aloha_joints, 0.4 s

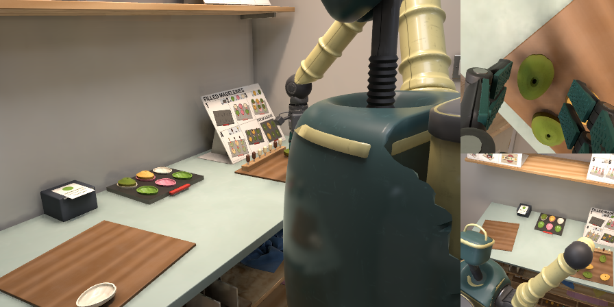R joints 162 24 -7 120 -32 -42 -42, 597 -406 96, 0 0 -100, 78 -62 0, 66. Torso joints 530. Base. Camera -312 592 514, 76 -59 -29, -62 -78 -5
[2.820, 0.426, -0.126, 2.090, -0.553, -0.729, -0.741, 0.59, 0.530, 0.000, 0.000, 0.000]

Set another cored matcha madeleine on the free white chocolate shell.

[2.796, 0.421, -0.129, 2.096, -0.560, -0.701, -0.734, 0.59, 0.530, 0.000, 0.000, 0.000]
